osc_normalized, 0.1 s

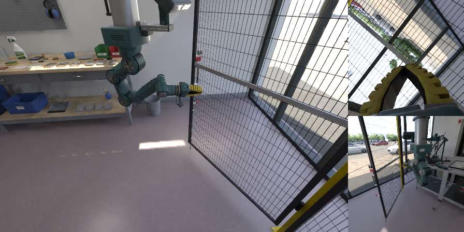R 371 96 1039, 81 56 -17, -44 40 -81, 0. Base. Camera 527 -738 1474, -30 75 -59, 93 36 -2

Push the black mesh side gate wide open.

[0.000, 0.000, 0.000, 0.000, 0.000, 0.000, 0.97, 0.163, 0.078, -0.053]
